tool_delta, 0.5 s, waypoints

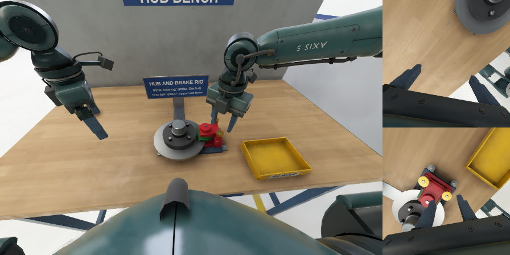R 99 290 295, -1 100 1, 79 1 -61, 48. L -260 244 260, 0 100 0, 57 0 -82, 110. Base. Head -5 46. Camera 413, 0 72 69, 100 0 0

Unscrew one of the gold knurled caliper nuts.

R499502510500500601500 L500500500
